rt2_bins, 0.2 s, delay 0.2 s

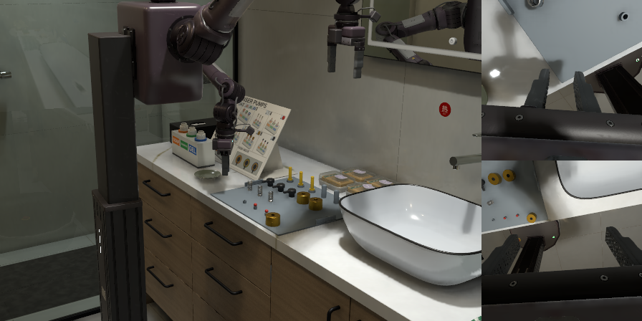R 460 -318 499, 0 0 -100, 0 -100 0, 110. L 318 158 93, 0 0 -100, -51 -86 0, 30. Base. Camera -519 -1685 746, 42 86 -29, 90 -44 0

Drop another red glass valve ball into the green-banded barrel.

0 128 128 128 128 128 128 0 133 90 122 128 128 128 184 128 128 128
